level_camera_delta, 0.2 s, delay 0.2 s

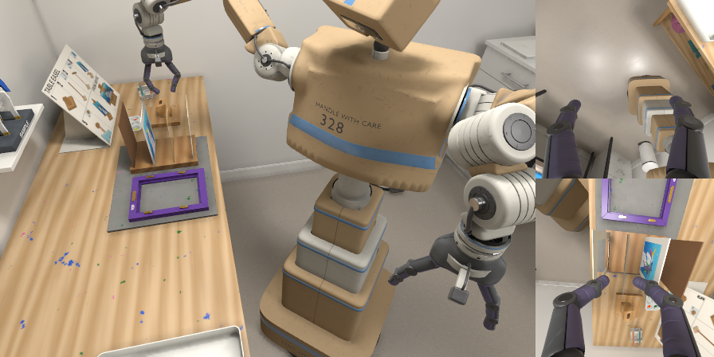R -346 568 1062, -2 100 -2, -96 -2 -27, 34, tips 0 -31 146, 0 20 147. L 280 532 291, 0 100 0, -86 0 52, 126, tips 0 75 146, 0 -74 147. Base. Camera 857, 0 67 74, 100 0 0

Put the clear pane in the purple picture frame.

R495500509501507501474t500517496i500481493 L500500500500500500500 B500500500
